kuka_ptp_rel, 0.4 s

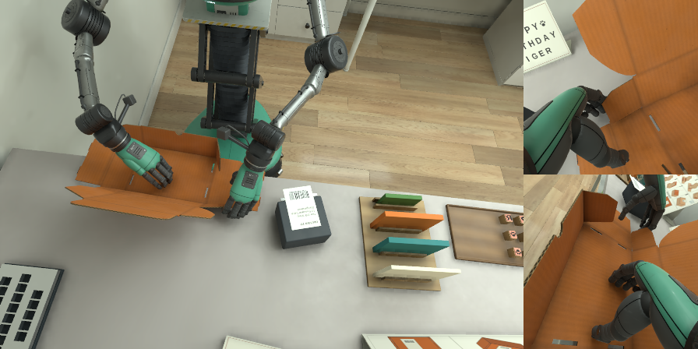R joints 56 31 -52 68 82 -66 -52, 574 -135 868, 2 -2 -100, 32 95 -2, 76, tips 15 1 124, 21 92 126, 5 92 125, -13 93 121, -27 93 108. L joints 53 23 -45 70 47 -59 32, 634 92 885, -8 -33 -94, -100 7 6, 73, tips 15 -3 124, 21 -91 125, 4 -91 125, -12 -92 122, -28 -93 108. Torso joints 299. Base. Camera 964 166 1689, -45 1 -89, -9 99 6

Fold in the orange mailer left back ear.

R: PTP_REL {A1 -0.01, A2 -0.03, A3 0.08, A4 -0.30, A5 0.16, A6 0.00, A7 -0.32}
R: GRIP(82.6)
L: PTP_REL {A1 -5.28, A2 5.76, A3 -1.73, A4 17.49, A5 -4.29, A6 -4.71, A7 11.02}
L: GRIP(72.1)
